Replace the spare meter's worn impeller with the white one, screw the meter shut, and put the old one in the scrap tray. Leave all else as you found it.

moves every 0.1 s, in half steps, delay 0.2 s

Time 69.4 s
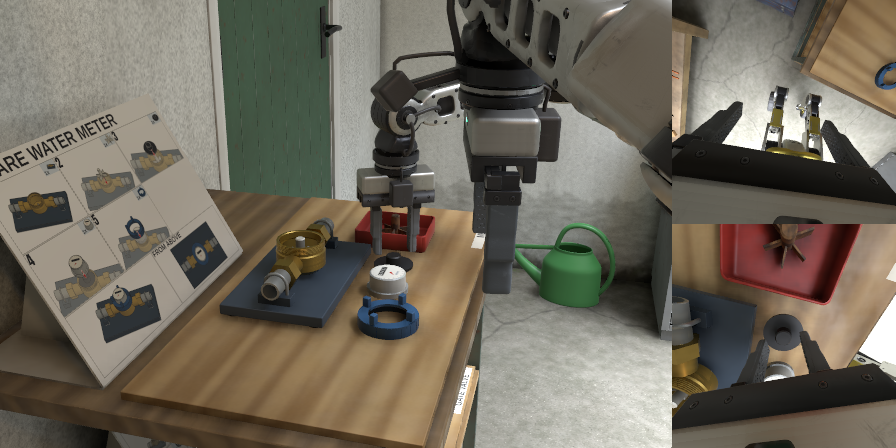C522 R524624531500600499598500517044e592560555 L534569400500600500510500599110e548526331

R498512500
R498522502
R500522502
R500514500
hold
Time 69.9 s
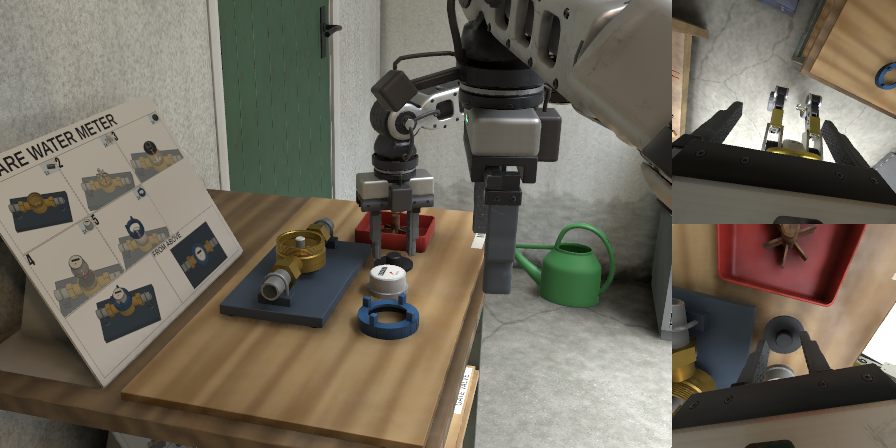C522 R524627531500600499598500517044e591560555 L534569400500600500510500599110e548526331

R500502500
R500500500500500500460
R500500500500500500460
R500500500500500500460
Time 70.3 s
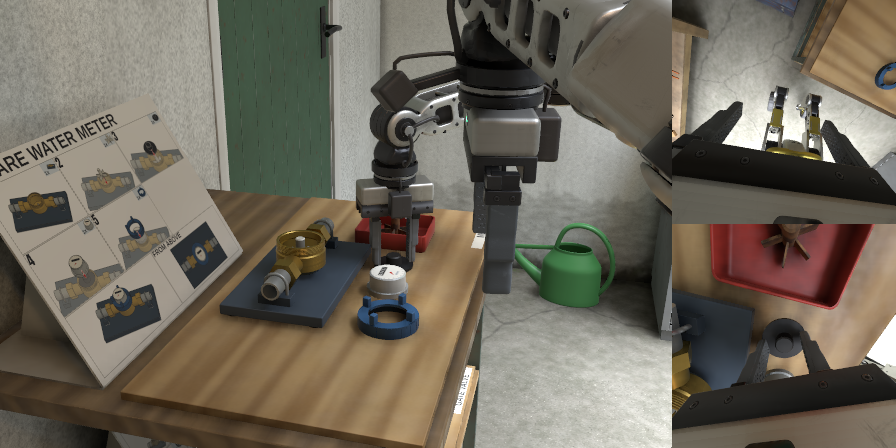C522 R524628531500600499598500517044e591561555 L534569400500600500510500599110e548526331

hold
hold
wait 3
R498474498e498486498
R492446496
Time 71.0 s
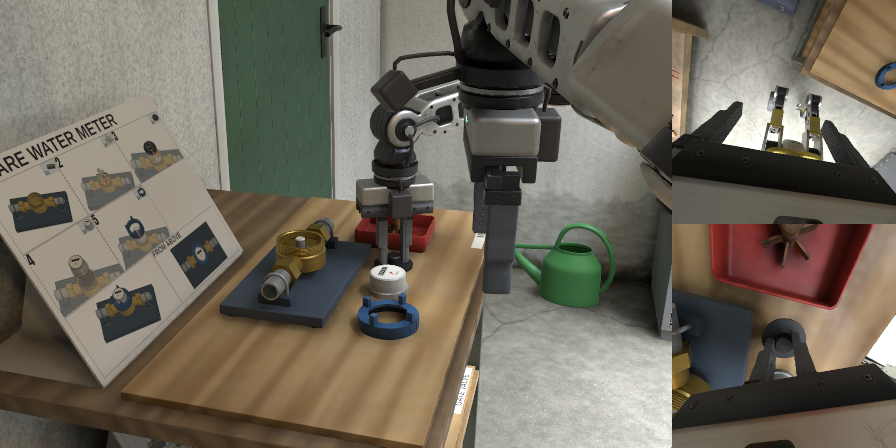C522 R524628531500600499598500517023e591561555 L534569400500600500510500599110e548526331

R474430489
R458430485
R442438479
R431450473
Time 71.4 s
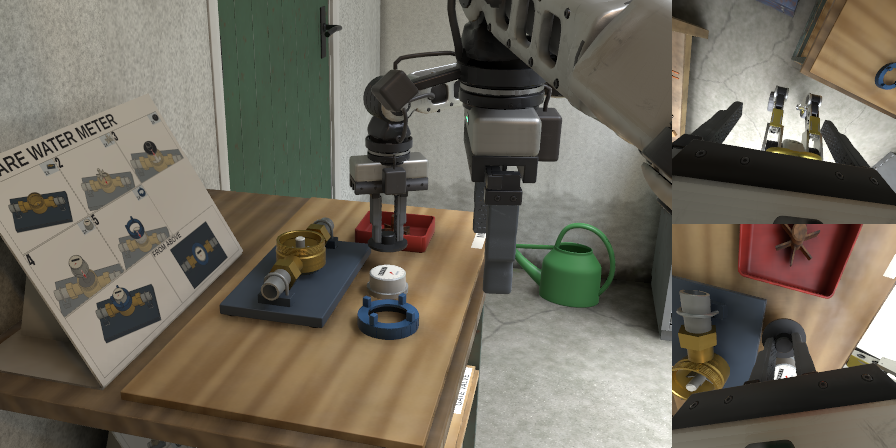C522 R521619530500600499598500517023e589557555 L534569400500600500510500599110e548527331

R421462468
R419474468
R419484468
R423492470
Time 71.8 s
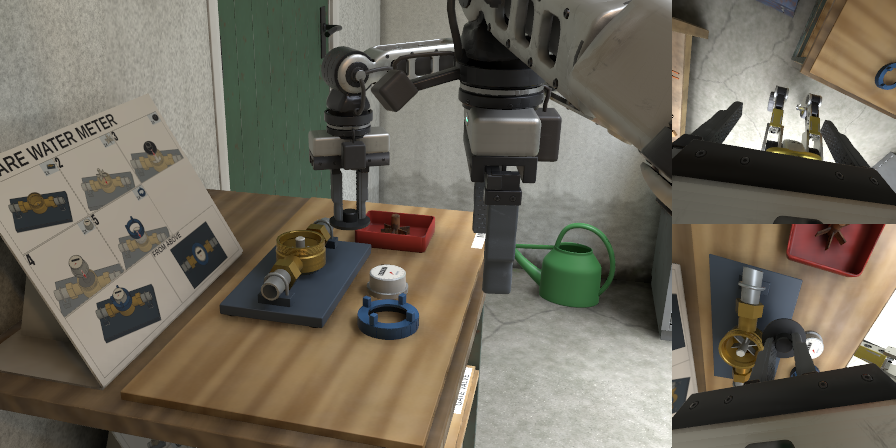C522 R504606524500600499598500517023e575552548 L534569400500600500510500599110e548526331

R440508477
R462524485
R482520494
hold
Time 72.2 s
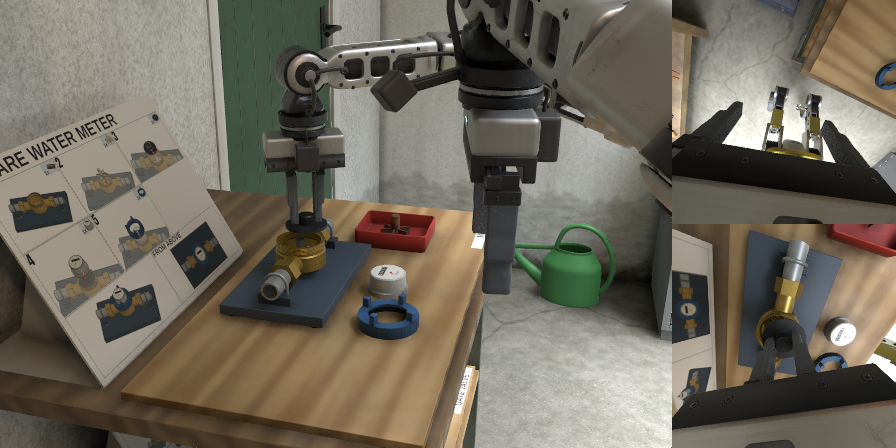C522 R490607518500600499598500517023e560550538 L534569400500600500510500599110e548526331

hold
hold
hold
hold
hold
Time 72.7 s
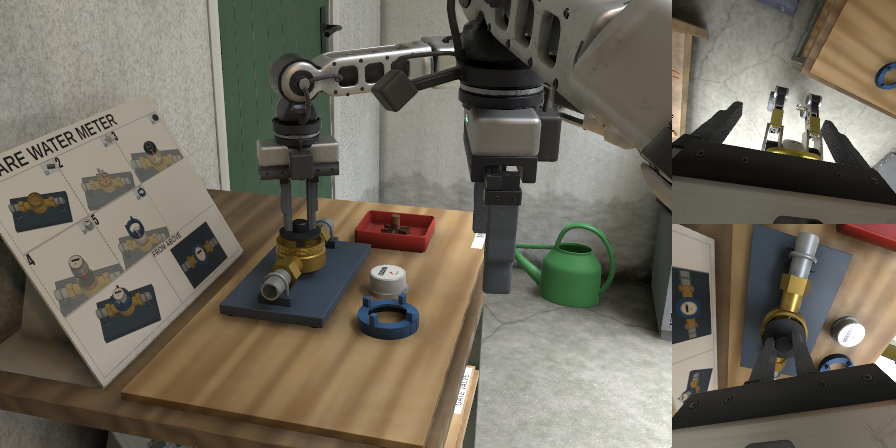C522 R488608517500600499598500517023e558551536 L534569400500600500510500599110e548526331

R502500502
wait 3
R500504500
R498510498
R498514498e498498498
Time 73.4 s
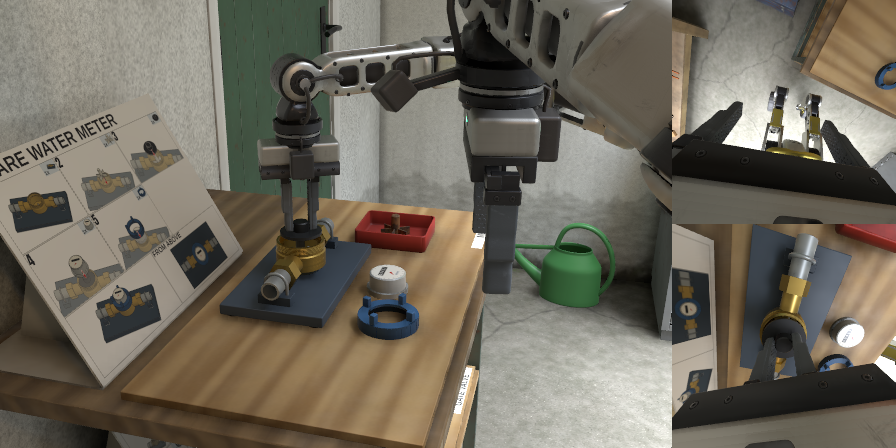C522 R489608517500600499598500517023e558551537 L534569400500600500510500599110e548527331

R500516500
R500516500
R500516500
R500508500
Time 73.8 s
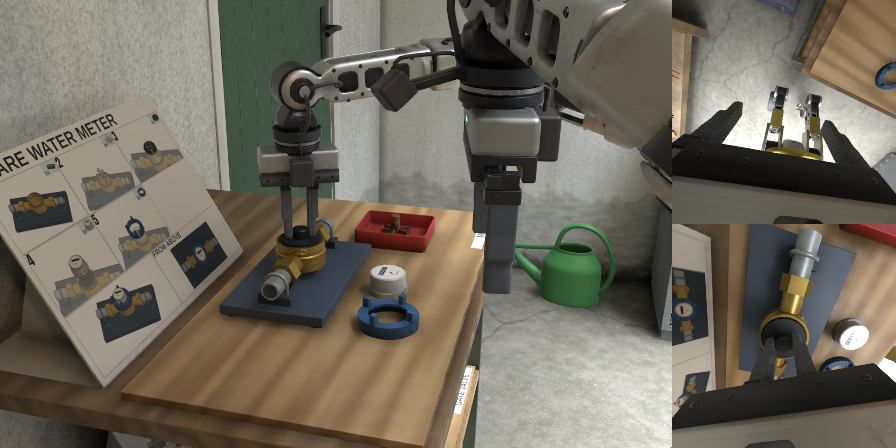C522 R488611517500600500598500517023e558552536 L534569400500600500510500599110e548526331

hold
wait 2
R500500500500500500512
hold
hold
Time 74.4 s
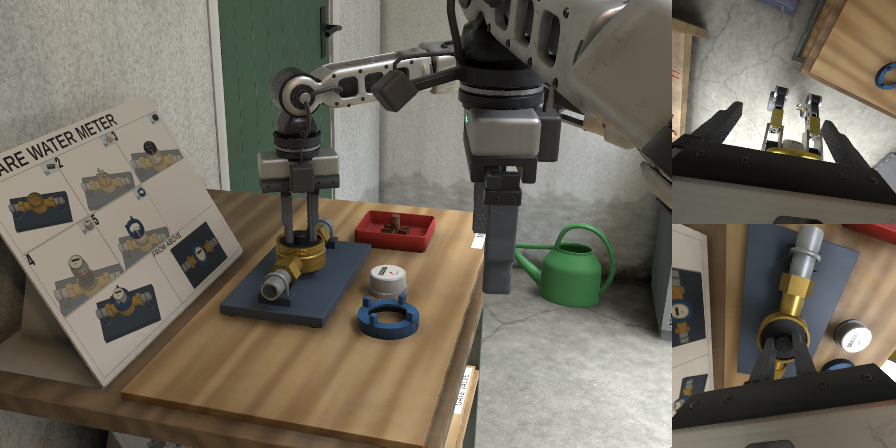C522 R488613517500600499598500517023e558552536 L534569400500600500510500599110e548526331

hold
R500492500
R500478500
R508466498500500500537
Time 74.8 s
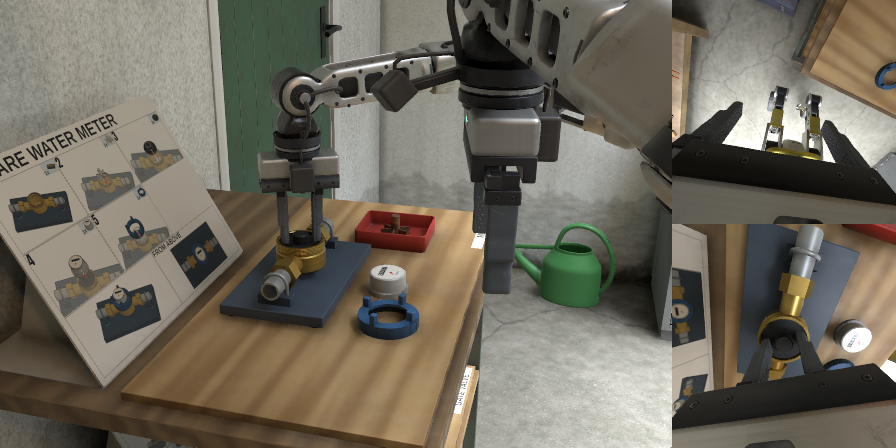C522 R488613517500600499598500517035e558552536 L534569400500600500510500599110e548526331

R526462495
R550470489
R572484483
R586498482
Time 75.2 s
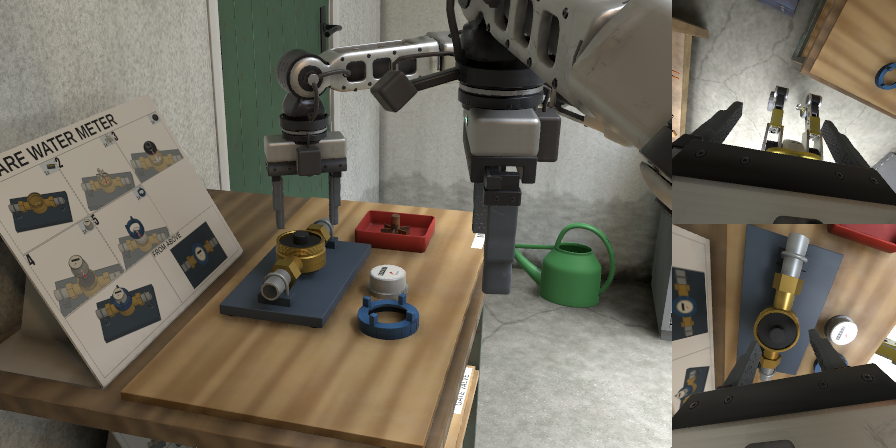C522 R492606516500600500598500517072e560550538 L534569400500600500510500599110e548526331

R588510480
R582528480e553508531
R570550483
R550562489
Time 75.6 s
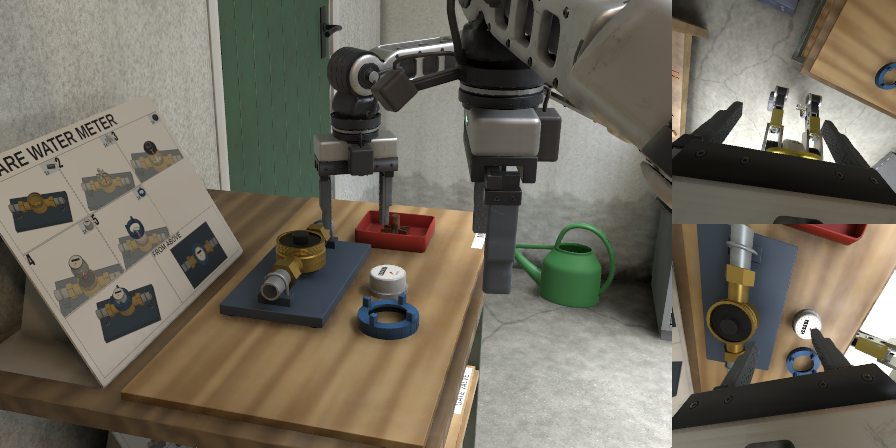C522 R511606512499600500598501517072e573550547 L534569400500600500510500599110e548526331

R528564495
R510550496
R502528500
R500510500
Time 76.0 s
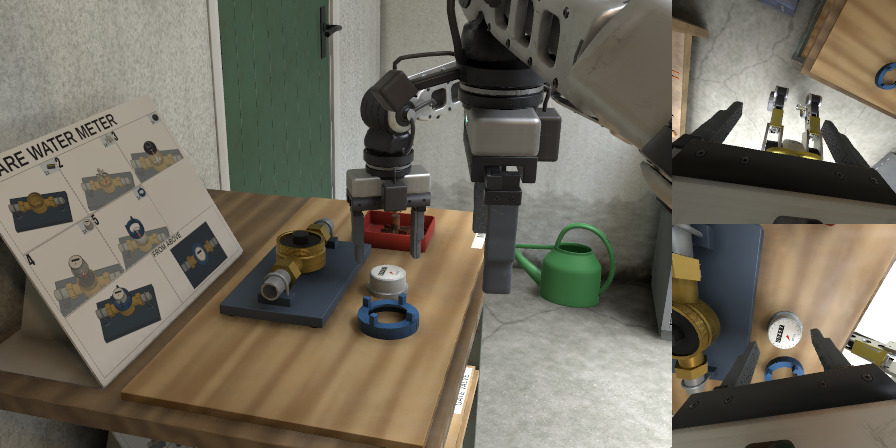C522 R520619510500600500598500517072e579554551 L534569400500600500510500599110e548526331

hold
hold
R500518500
R500532500
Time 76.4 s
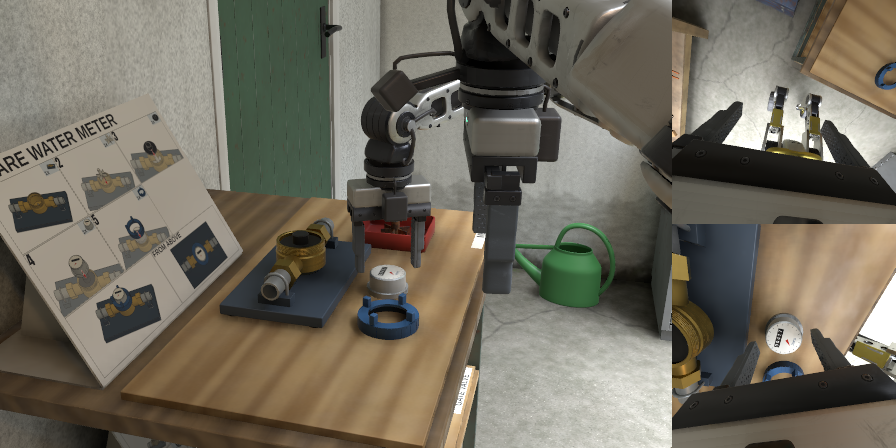C522 R520621510500600499598500517072e579555551 L534569400500600500510500599110e548526331

R500530500
R500520500
R500510500
hold
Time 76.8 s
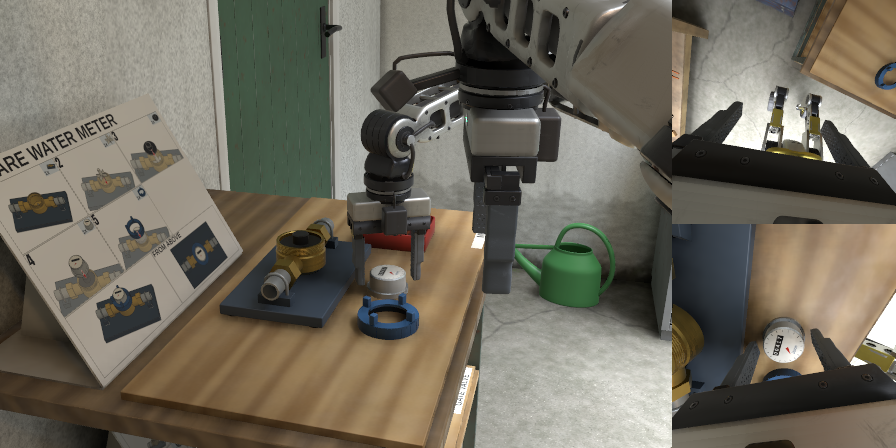C522 R520627510500600500598500517072e578557551 L534569400500600500510500599110e548526331

hold
R500500500500500500460
R500500500500500500460
R500500500500500500460
R500500500500500500490
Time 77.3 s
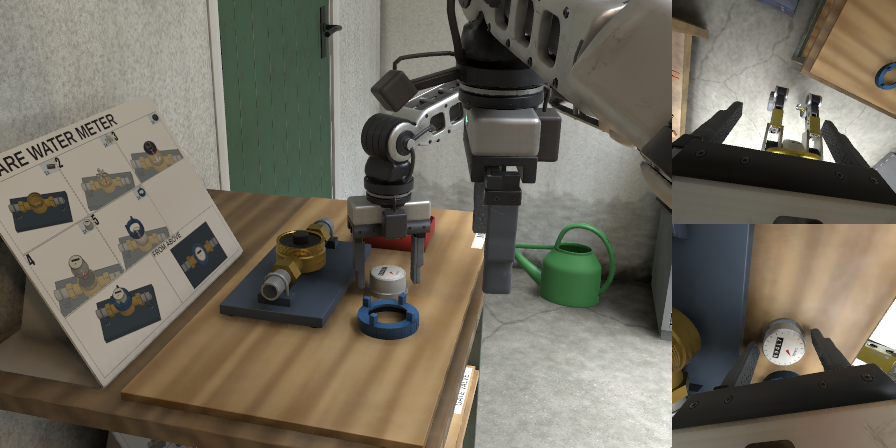C522 R520628510500600500598500517058e578557551 L534569400500600500510500599110e548526331

R500500500500500500490
R500500500500500500490
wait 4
R496466500
R492432502
R476414506e492468492
R458412511e478464484
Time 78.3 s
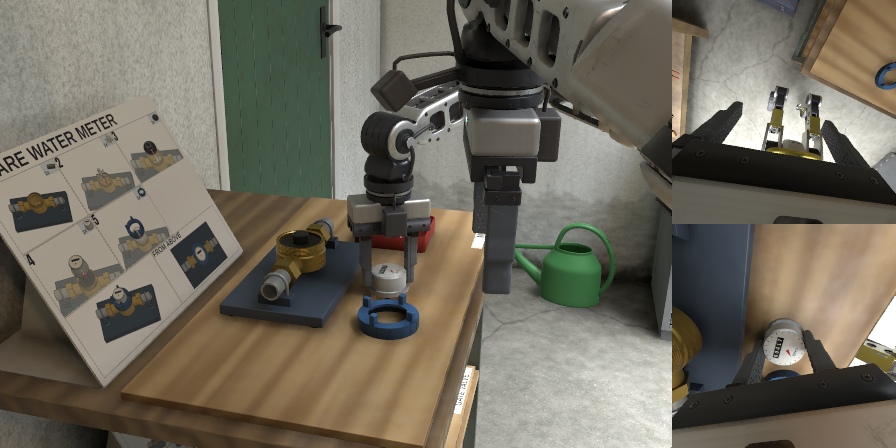C522 R520627510500600500598500517052e578557551 L534569400500600500510500599110e548526331

R434424515e459468473
R416444518e445476465
R406466520e435484457
R404484522e433492451
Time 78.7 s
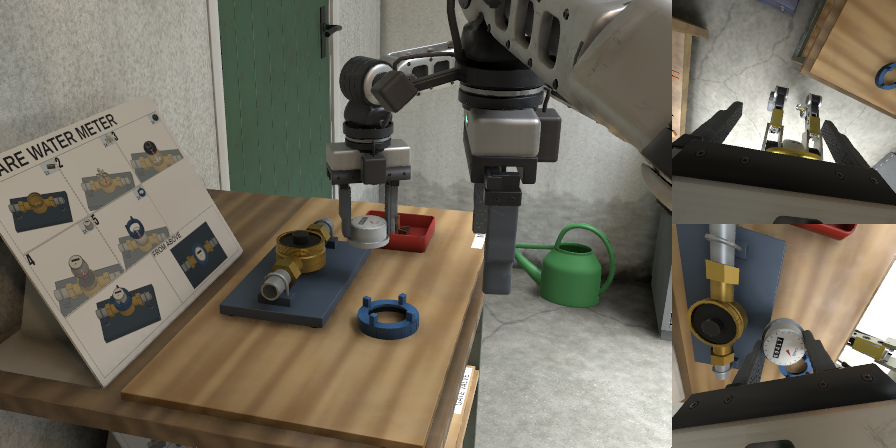C522 R513609512500600499598500517052e574550547 L534569400500600500510500599110e548526331

R424508518
R450526513
R476522508
hold
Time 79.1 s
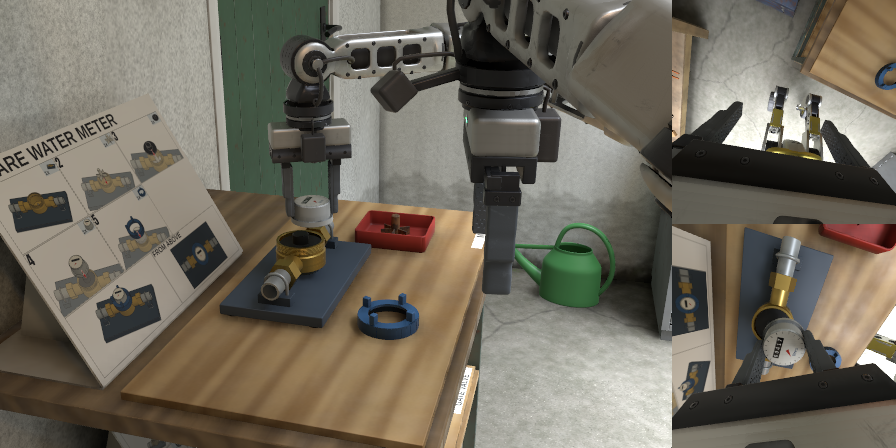C522 R493602516501600499598500517052e560548537 L534569400500600500510500599110e548527331

hold
hold
R500504500
R500510500
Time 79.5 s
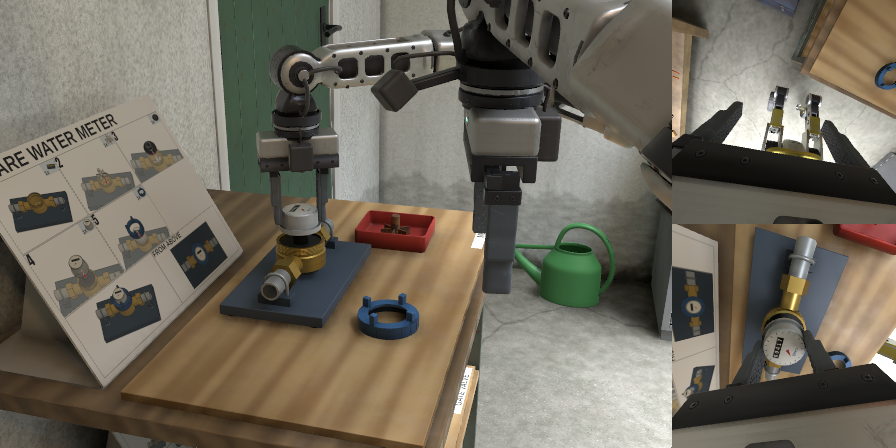C522 R488605517500600499598500517052e558549536 L534569400500600500510500599110e548526331

R500518500
R500522502
R500522502
R500516500
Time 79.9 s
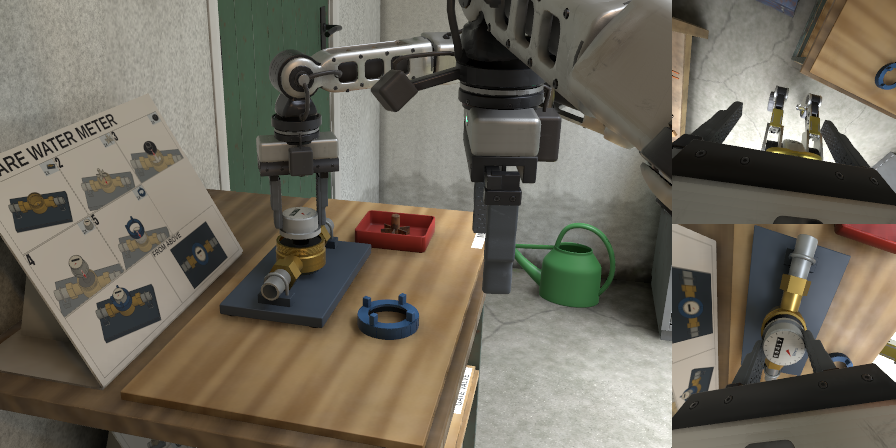C522 R488608517500600500598500517052e558550536 L534569400500600500510500599110e548526331

R500508500
hold
hold
R500502498
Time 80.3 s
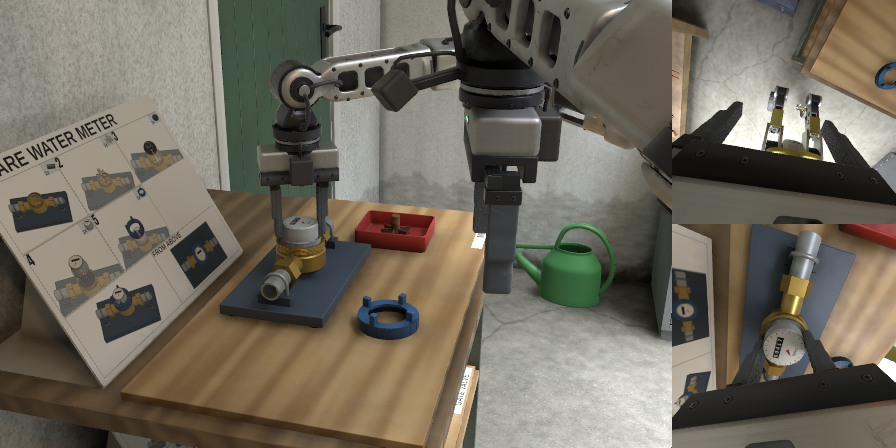C522 R488610518500600500598500517052e558552536 L534568400500600500510500599110e548526331

R500500498
R500500498
R500500498
R500502498
R500504500
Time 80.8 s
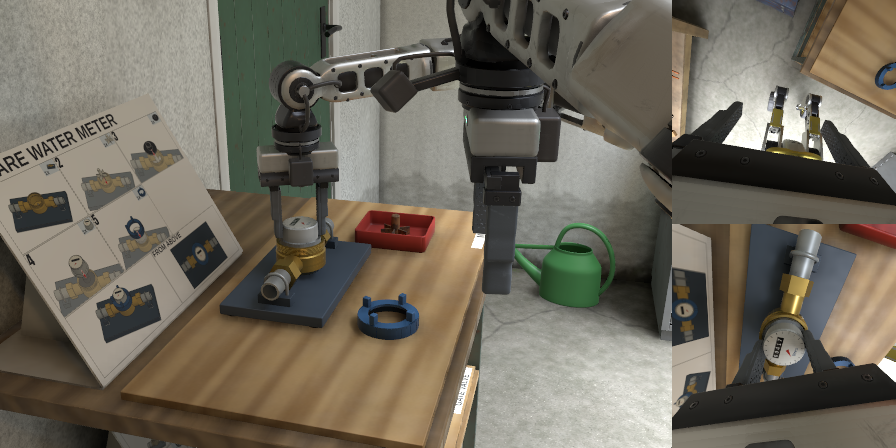C522 R488611517500600500598500517052e558552536 L534569400500600500510500599110e548527331

hold
hold
hold
R500502502500500500516
hold
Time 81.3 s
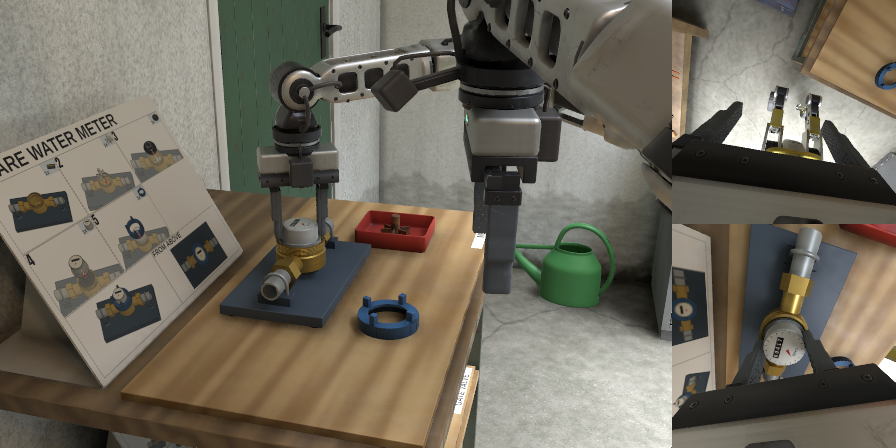C522 R488611517500600500598500517052e558552536 L534569400500600500510500599110e548526331

hold
hold
R500496500
R500476500
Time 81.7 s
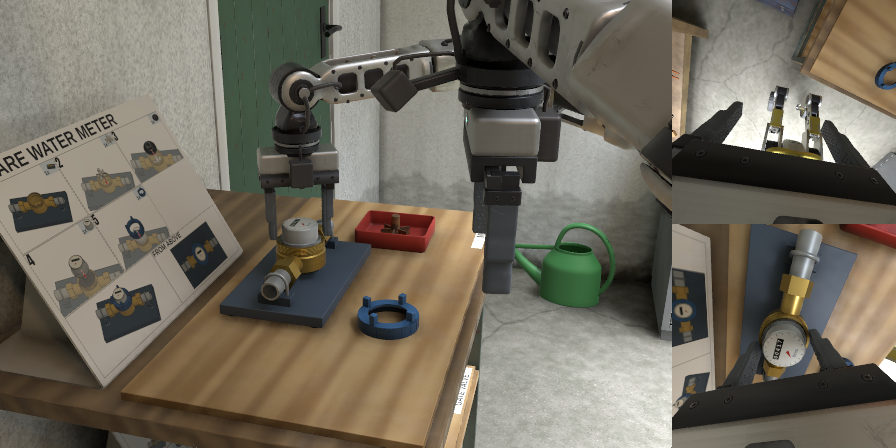C522 R488611517500600500598500517068e558552536 L534569400500600500510500599110e548527331

R502456496500498500532
R514454482500488500500
R529462467500476500500
R547478451500470500500
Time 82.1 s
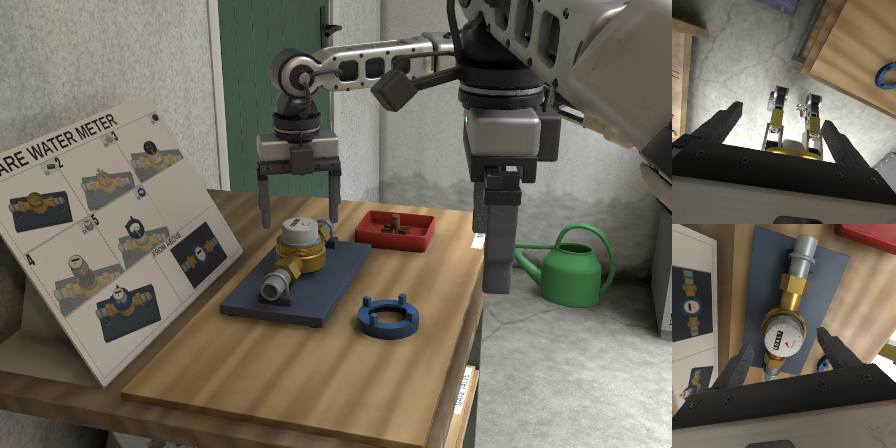C522 R488606517500600500598500518088e558550536 L534569400500600500510500599110e548526331

R559492437500470500500
R563502431500470500500
R565510429500470500500e516492510
R565520429500470498500
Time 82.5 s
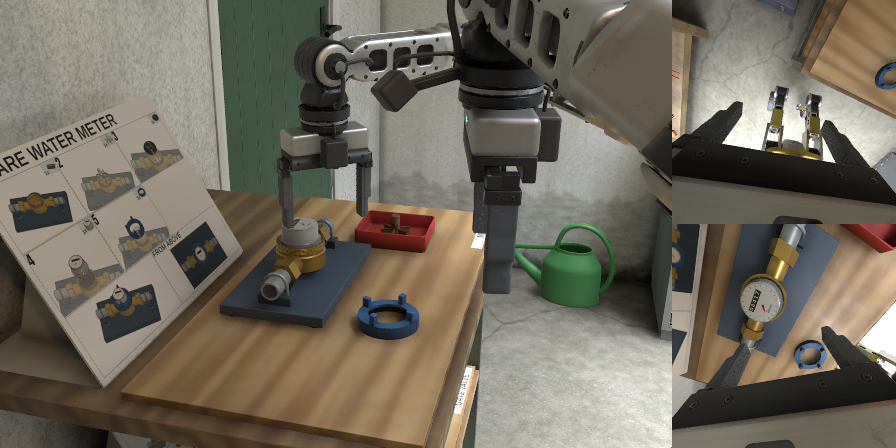C522 R500601505499600500592501540100e563548539 L534569400500600500510500599110e548527331

R561528433500470498500
R553548441498470498500
R543562453498470500500
R527566471500470500500
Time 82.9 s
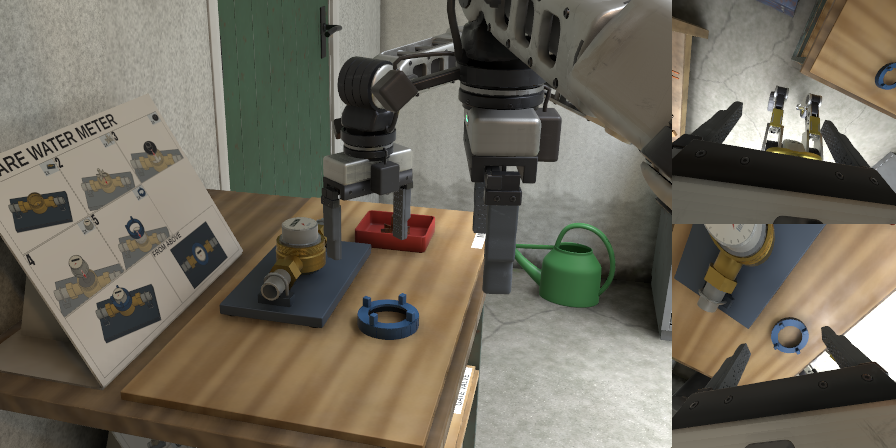C522 R514606490500600501580500560100e565547541 L534569400500600500510500599110e548526331

R512560486500472500500
R504540496498482500500
R500518500
R500506500500500500500
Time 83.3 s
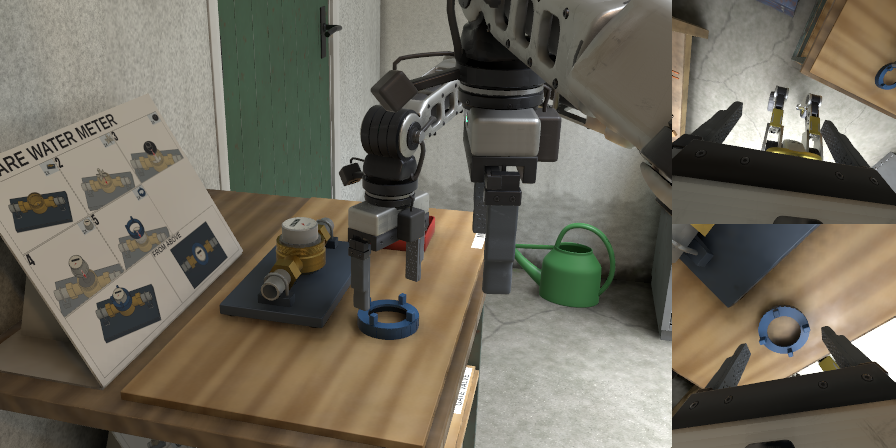C522 R519620484500600500565500576100e563552541 L534569400500600500510500599110e548526331

hold
hold
hold
R500524500
R500546498e492512496
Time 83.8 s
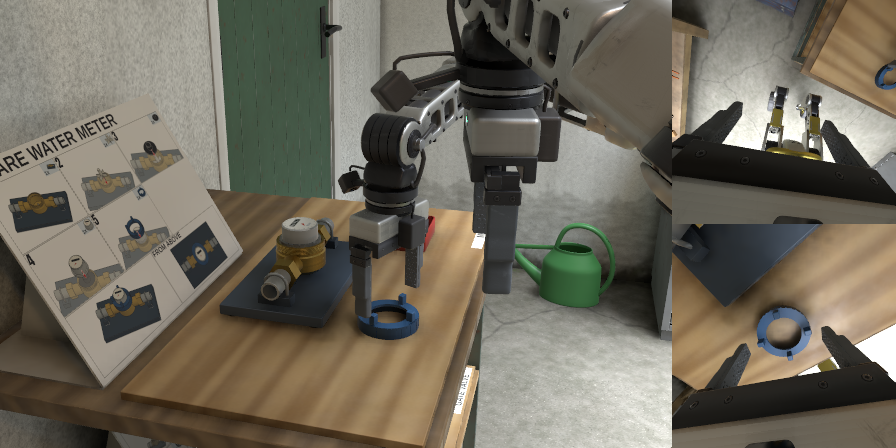C522 R519621484500600500564500577100e563554541 L534569400500600500510500599110e548526331

R500542500
R498522500
R500510500
hold
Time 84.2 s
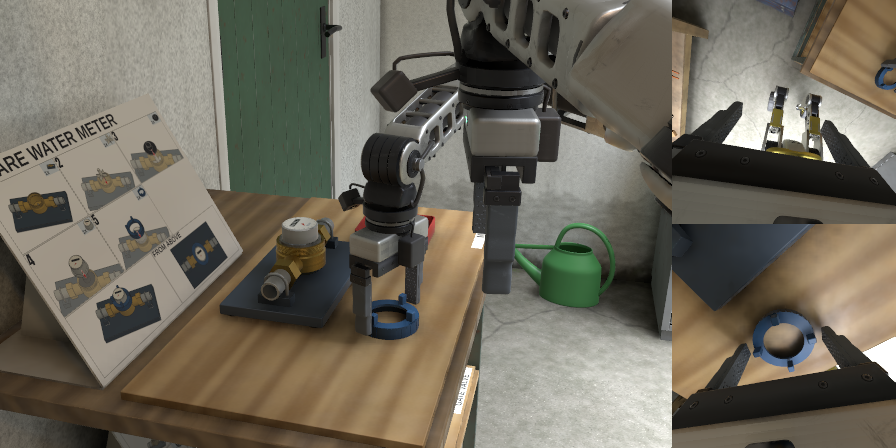C522 R519627484500600500564500577100e561556540 L534569400500600500510500599110e548526331

hold
R500500500500500500460
R500500500500500500460
R500500500500500500460
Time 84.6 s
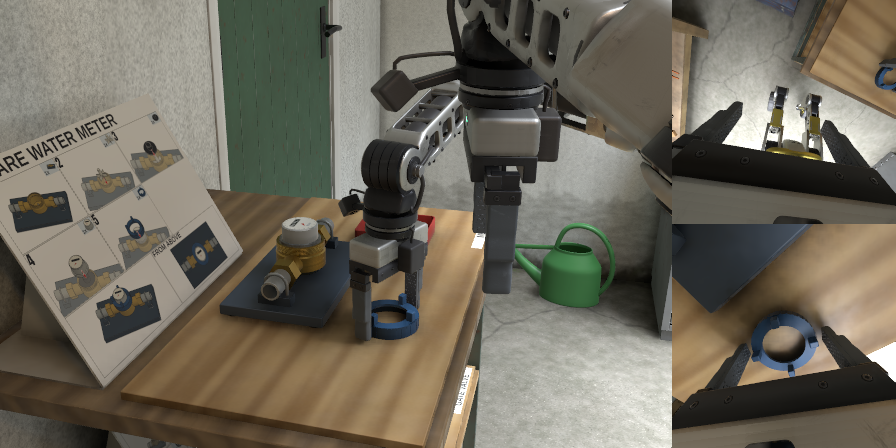C522 R519629484500600500564500577100e561556540 L534569400500600500510500599110e548526331

R500500500500500500490
R500500500500500500490
R500500500500500500490
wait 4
R498466502500492500500
R494430508500484500500
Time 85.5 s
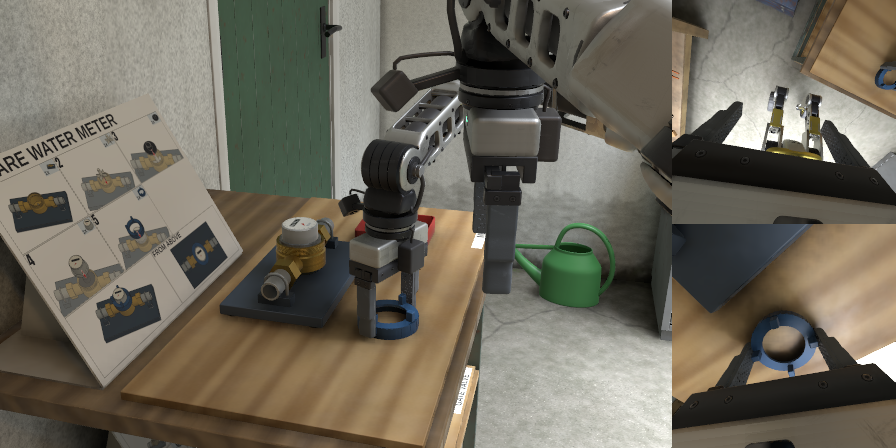C522 R519629484500600500564500577081e561556540 L534569400500600500510500599110e548526331

R482412520500482500500
R469412531500482500500
R455424549500480498500
R443440563500480500500
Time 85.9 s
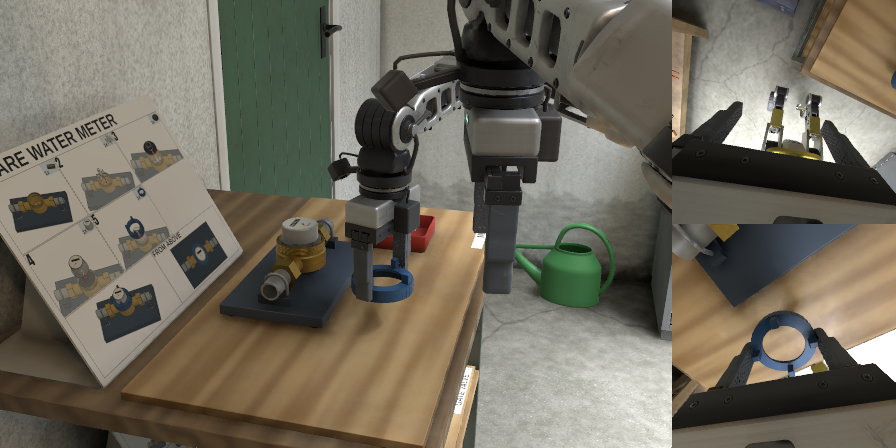C522 R517617486499600500557500582081e563552541 L534569400500600500510500599110e548526331

R437456571500482500500e496486494
R432468575502482500500e488488488
R428480575502480500500
R430492575502480502500
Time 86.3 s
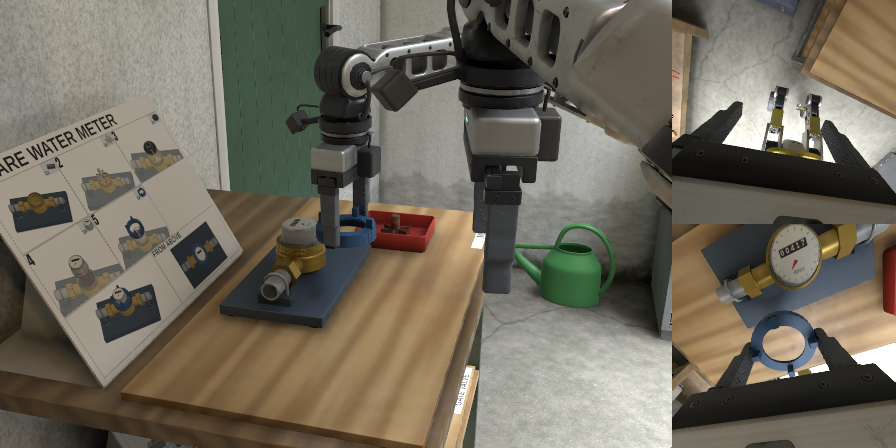C522 R503602501500600499543501590081e564548541 L534568400500600500510500599110e548526331

R445510561502482502500
R463524541502482500500
R480520522
R494508508500496502500
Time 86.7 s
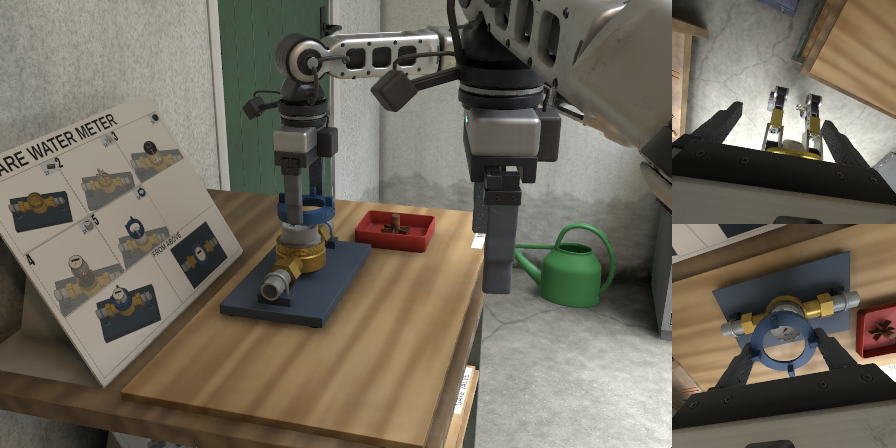C522 R490602516500600500530500596081e559549537 L534569400500600500510500599110e548526331

R500502500
hold
hold
hold
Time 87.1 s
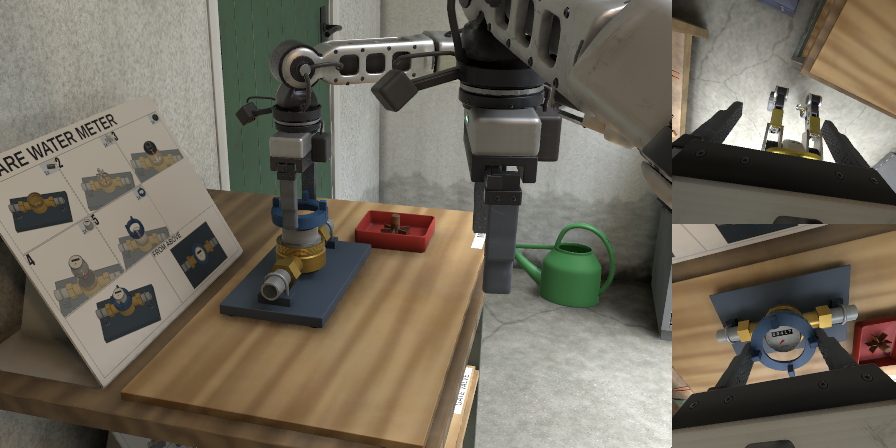C522 R489604517500600500526500597081e558550536 L534569400500600500510500599110e548526331

R500504500500484500500
R500510500500468500500
R500518500500462500500
R500524500500464500500
R500528500500478500500
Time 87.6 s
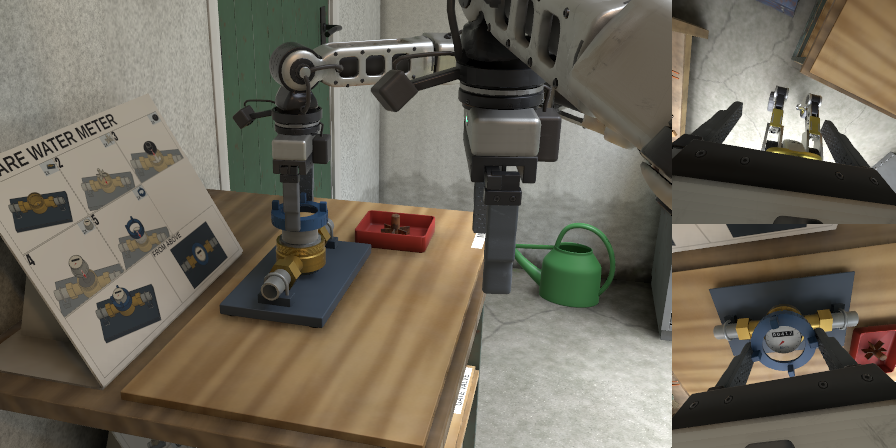C522 R488605517500600500514500599081e558551536 L534569400500600500510500599110e548526331

R500528500
R500522500
R500514500
R500508500
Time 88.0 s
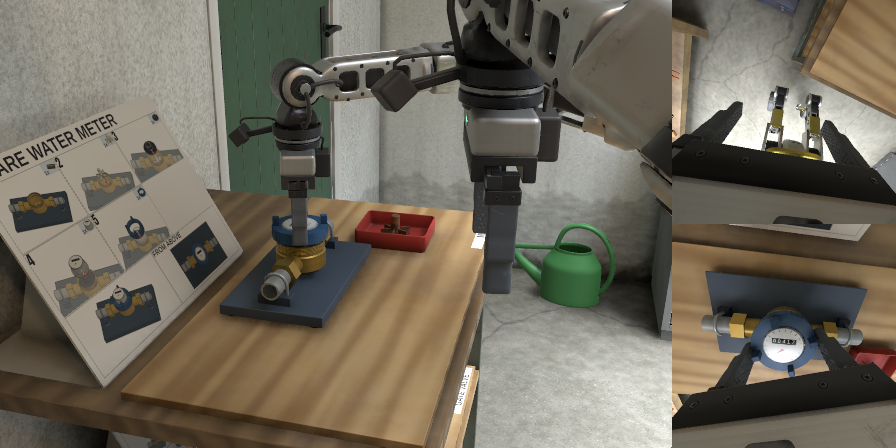C522 R488611517500600500497500600081e558554537 L534569400500600500510500599110e548526331

hold
hold
R500502498500544500500
R500502498500590500500e498494498
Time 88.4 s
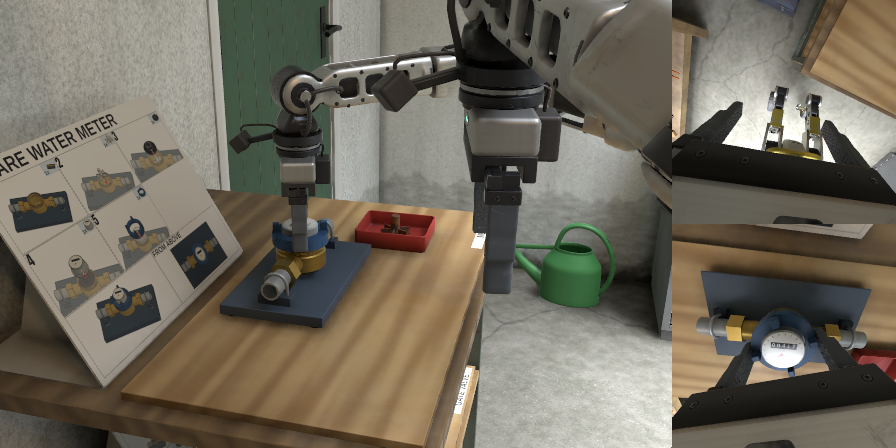C522 R488612517500600500497500600081e558555537 L534569400500600500510500599110e548526331

R500502498500606500500
R500502500500608500500
R500502500500606500500e498494498
R500502500500606500500
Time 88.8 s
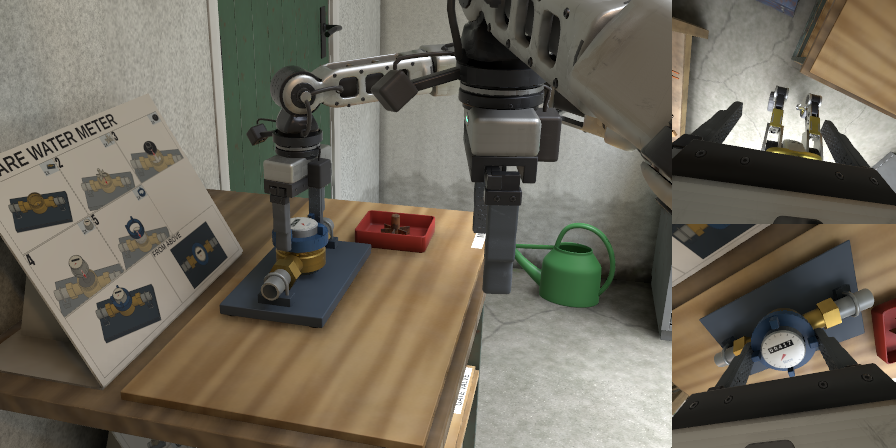C522 R488612517500600500557500582081e558554537 L534569400500600500510500599110e548526331

R500502500500608500500
R500502500500608500500
R500502500500606500500e500492498
R500502500500606500500
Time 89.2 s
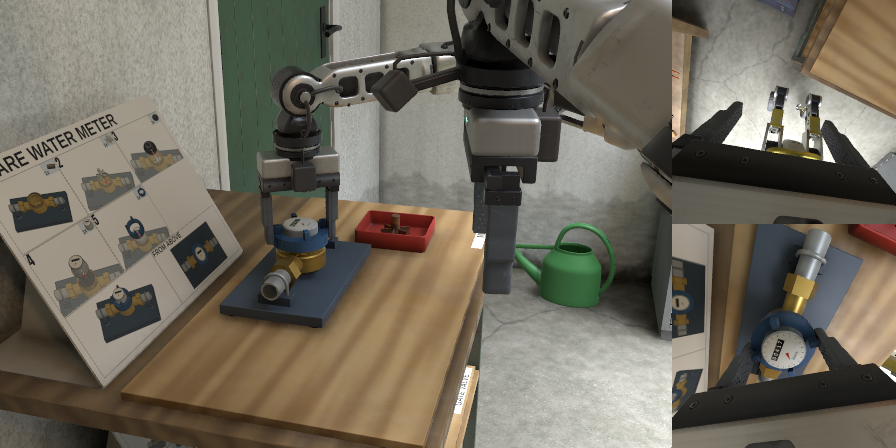C522 R488612517500600500599500515081e558553537 L534569400500600500510500599110e548526331

R500502500500608500500
R502502500500608500500
R502502500500606500500e500490498
R502502500500606500500
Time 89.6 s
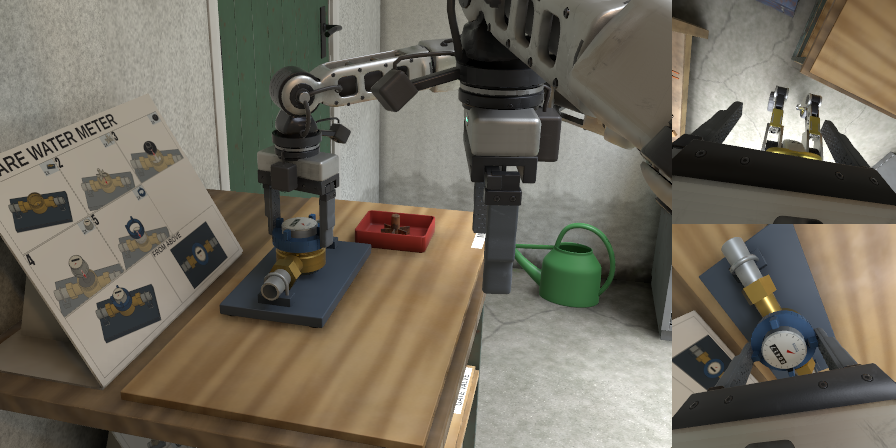C522 R488613517500600500579500438081e558552536 L534569400500600500510500599110e548526331

R502502500500608500500
R502502498500608500500
R502502498500606500500
R502502498500606500500e498490496
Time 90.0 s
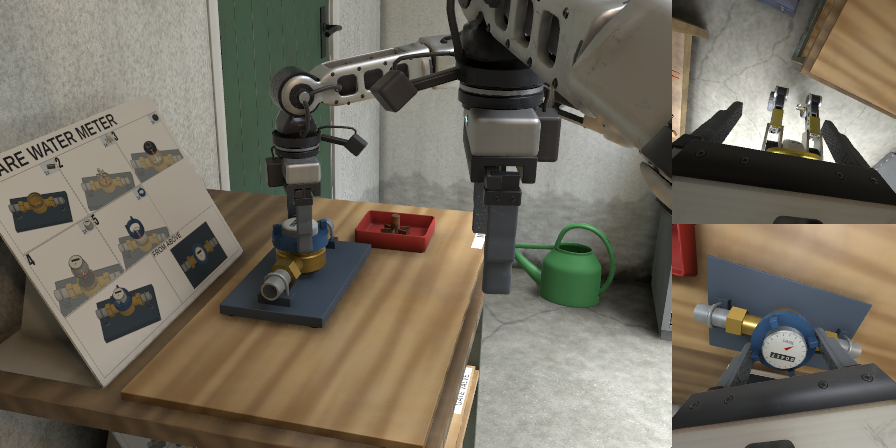C522 R488613517500600500509500400081e558550536 L534569400500600500510500599110e548526331

R502502498500606500500
R502502498500606500500
R502502498498606500500
R502502498498608500500
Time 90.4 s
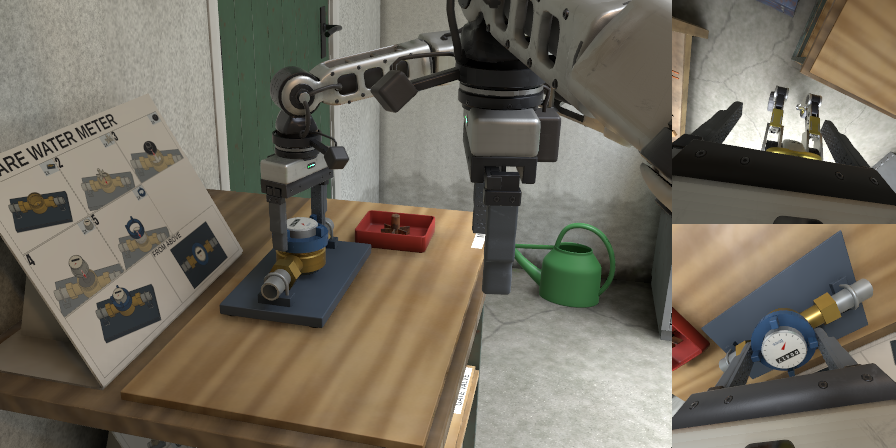C522 R488613517500600500442500418081e558548535 L534569400500600500510500599110e548526331

R502502498498608500500e500488496
R502502498498606500500
R500502498500606500500
R500502498500606500500
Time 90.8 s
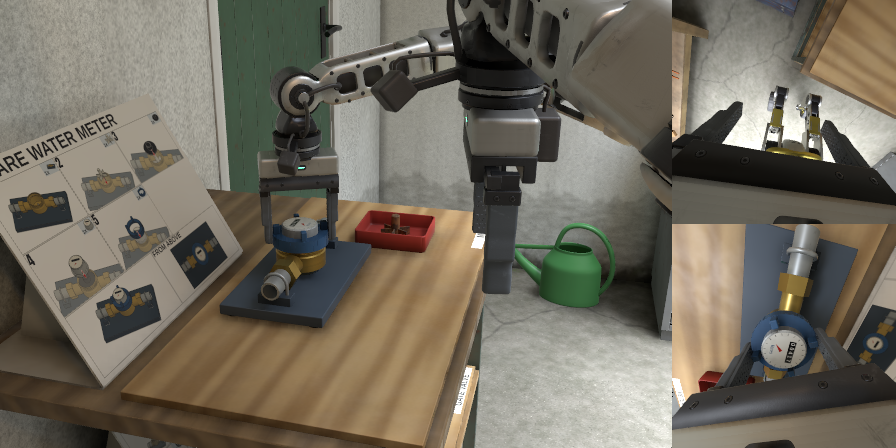C522 R488613517500600500400500496081e558547534 L534569400500600500510500599110e548527331

R500502498500606500500
R500502498500600500500
R500500498500562500500
R500500498500522500500
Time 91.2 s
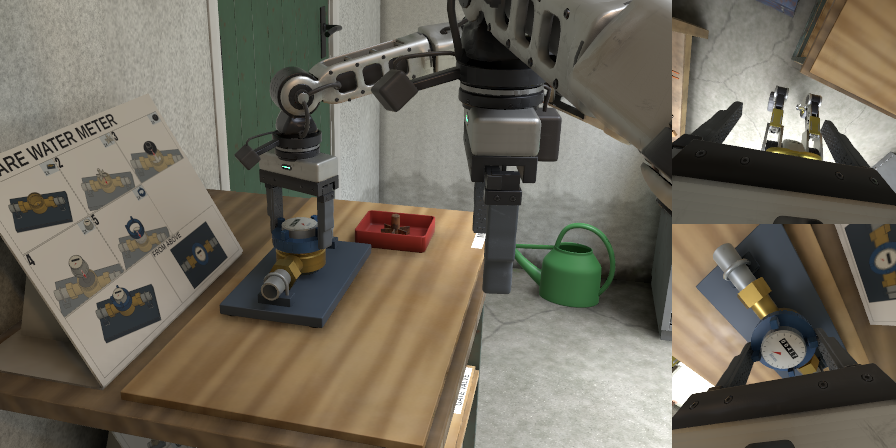C522 R488613517500600500421500562081e557545534 L534569400500600500510500599110e548527331

hold
hold
R500500498500498500517
hold
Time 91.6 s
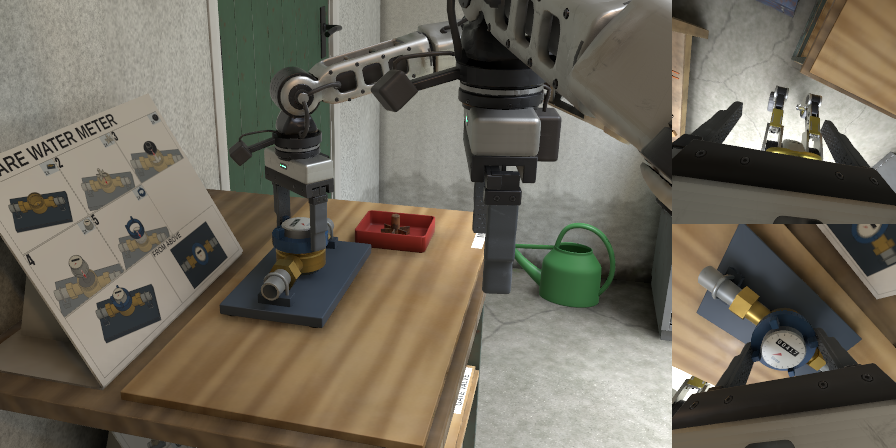C522 R488613517500600500442500581081e557544533 L534569400500600500510500599110e548527331

hold
hold
R500500500500492500500
R498500500500454500500
R498500502500414500500e500504502
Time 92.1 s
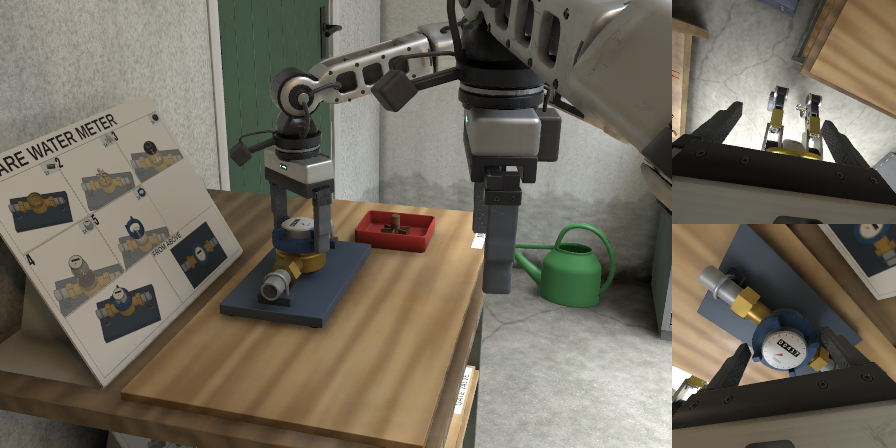C522 R488613517500600500441500581098e557544533 L534569400500600500510500599110e548527331

R500500502500394500500
R500500500500390500500
R500502500500390500500
R500500500500390500500
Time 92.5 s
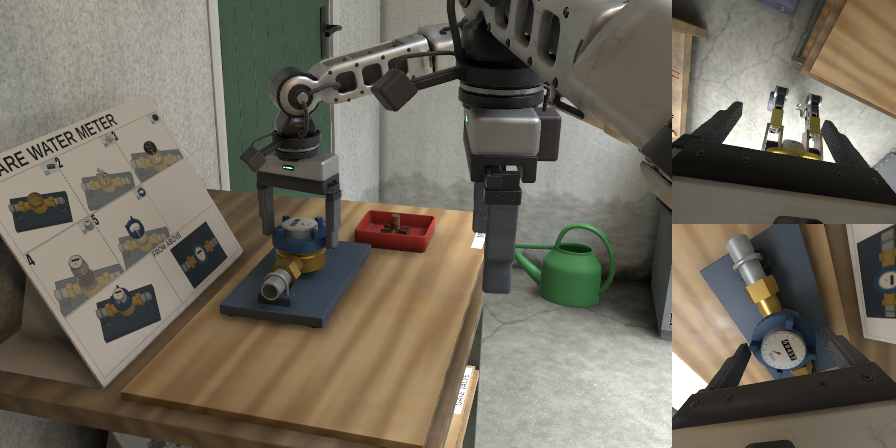C522 R488613517500600500408500538098e557545534 L534568400500600500510500599110e548526331

R500500500500390500500
R500500500500390500500e502502502
R500500500498390500500
R500500500500390500500
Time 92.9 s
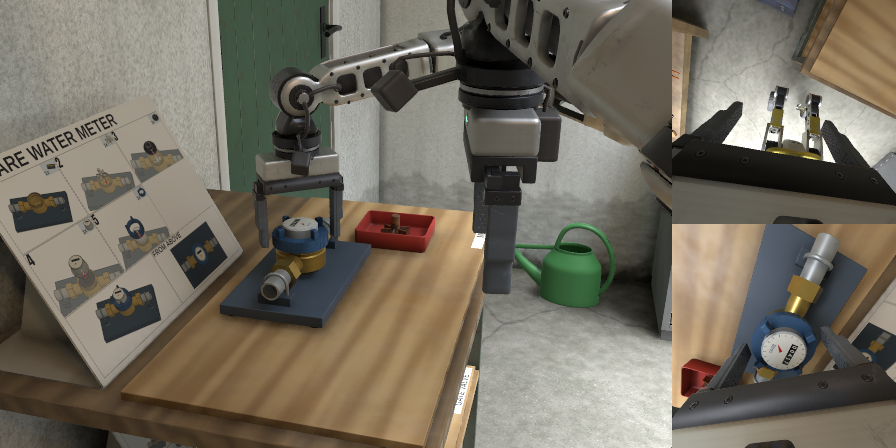C522 R488613517500600500410500457098e557548535 L534569400500600500510500599110e548526331

R500500500500390500500
R500500500500390500500
R500500500500390500500
R500500500500390500500
